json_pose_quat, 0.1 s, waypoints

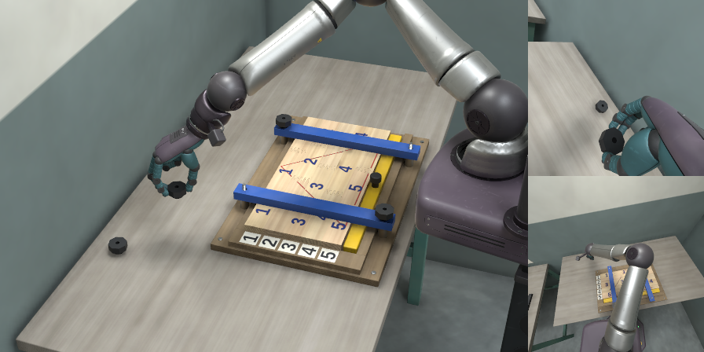R 622 230 135, 0 0 -100, 81 59 0, 31, tips 15 23 124, 23 70 125, 6 69 125, -10 42 56, -22 42 51. Base. Camera -222 1319 1148, 41 -70 -59, -87 -49 -2
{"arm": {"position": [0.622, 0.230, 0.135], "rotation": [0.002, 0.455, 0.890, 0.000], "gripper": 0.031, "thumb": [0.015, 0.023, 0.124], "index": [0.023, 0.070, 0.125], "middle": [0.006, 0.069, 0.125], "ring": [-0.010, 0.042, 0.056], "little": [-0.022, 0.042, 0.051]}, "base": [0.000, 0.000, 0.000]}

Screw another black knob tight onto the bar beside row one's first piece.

{"arm": {"position": [0.581, 0.140, 0.136], "rotation": [-0.001, 0.445, 0.896, -0.003], "gripper": 0.017, "thumb": [0.017, 0.047, 0.117], "index": [0.022, 0.058, 0.122], "middle": [0.006, 0.058, 0.121], "ring": [-0.010, 0.043, 0.056], "little": [-0.021, 0.041, 0.052]}}
